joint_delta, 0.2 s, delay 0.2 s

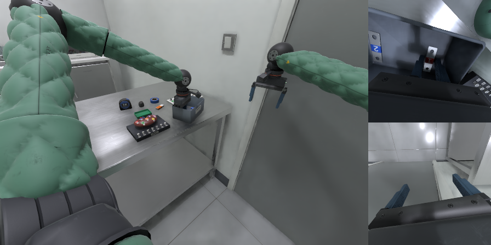R joints 94 8 -79 73 -90 102 -114, 854 157 134, 0 0 -100, 0 100 0, 110. L joints -28 124 12 112 112 -62 130, 665 510 16, 0 0 -100, -98 -20 0, 28. Torso joints 450. Camera 131 62 429, 64 53 -55, 63 -77 0

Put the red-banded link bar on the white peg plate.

R500500500500500500500500 L500500500500501499500474
